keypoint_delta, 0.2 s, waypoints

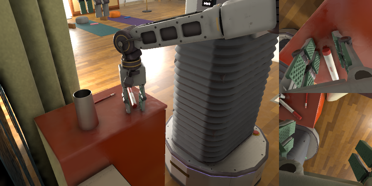R -177 136 842, 0 100 0, -62 0 79, 112. L -38 408 628, 1 100 0, -98 1 -19, 38. Camera 430, -3 50 87, 100 5 0

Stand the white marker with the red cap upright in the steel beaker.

R500500500 L500503500500499501500500501
